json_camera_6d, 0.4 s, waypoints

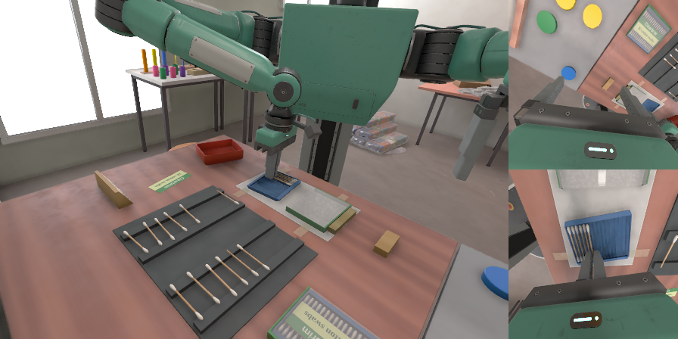R 42 7 669, -10 86 51, -58 36 -73, 4. L 301 11 300, -6 87 49, -94 -22 28, 110. Camera 351, 6 -87 -49
{"right": {"position": [0.042, 0.007, 0.669], "rotation": [0.806, 0.371, -0.462, -0.583, 0.360, -0.728], "gripper": 0.004}, "left": {"position": [0.301, 0.011, 0.300], "rotation": [-0.346, 0.442, -0.828, -0.936, -0.217, 0.276], "gripper": 0.110}}

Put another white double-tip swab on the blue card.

{"right": {"position": [0.042, 0.006, 0.669], "rotation": [0.806, 0.370, -0.462, -0.583, 0.360, -0.728], "gripper": 0.013}, "left": {"position": [0.302, 0.011, 0.301], "rotation": [-0.346, 0.441, -0.828, -0.937, -0.216, 0.276], "gripper": 0.110}}
